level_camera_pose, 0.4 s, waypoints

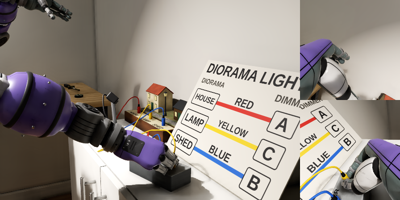R 49 300 691, 57 60 56, 70 0 -72, 0, tips 16 36 124, 16 56 125, 6 45 63, -10 43 56. L -351 -52 1299, 78 60 -17, -30 13 -94, 96, tips 15 12 123, 21 -106 124, 4 -106 125, -13 -107 122. Base. Camera 1159, 0 22 98, 100 0 0
R512575423557560556570500428000t500500500i500500500m500500500r500500500 L412487575578560483470513406096t500500500i500500500m500500500r500500500 B500500500

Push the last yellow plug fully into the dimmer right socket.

R512575423558560556570500428002t500497500i500502500m500500501
